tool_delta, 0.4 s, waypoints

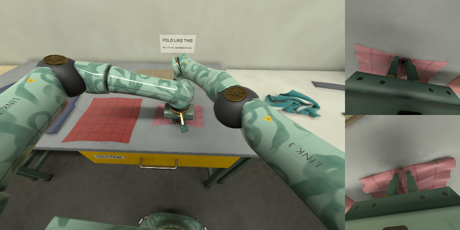R 36 420 434, -1 100 -8, 100 0 -9, 21. L 26 420 329, 1 97 24, -100 -1 8, 21. Base. Head 6 49. Camera 1275, 0 75 66, 100 0 0

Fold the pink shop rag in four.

R501500504500500500485 L501501504500500500485 B500500500
